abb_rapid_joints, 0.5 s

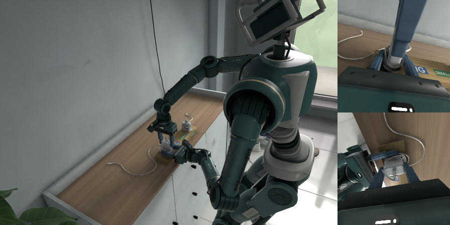R joints 88 -17 -119 54 105 -68 158, 461 124 84, 1 -3 -100, 100 1 1, 53. L joints 3 26 -54 98 -72 -52 -82, 465 122 38, 99 0 -12, 0 -100 -1, 52. Torso joints 400. Base. Camera -104 895 809, 49 -71 -50, -84 -53 -8
T_ROB_R: MoveAbsJ [88.4,-17.2,-118.9,54.4,105.2,-67.7,158.5], vmax, fine, tool0;
T_ROB_R: g_MoveTo 52.5;
T_ROB_L: MoveAbsJ [3.2,25.9,-53.9,98.0,-71.6,-52.2,-81.8], vmax, fine, tool0;
T_ROB_L: g_MoveTo 51.5;
Set_torso [400.3];
Set_base [0.0,0.0,0.0];

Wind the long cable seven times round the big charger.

T_ROB_R: MoveAbsJ [88.5,-17.1,-118.8,54.5,105.2,-67.8,158.4], vmax, fine, tool0;
T_ROB_R: g_MoveTo 43.8;
T_ROB_L: MoveAbsJ [3.1,26.0,-53.9,98.1,-71.7,-52.2,-81.7], vmax, fine, tool0;
T_ROB_L: g_MoveTo 42.5;
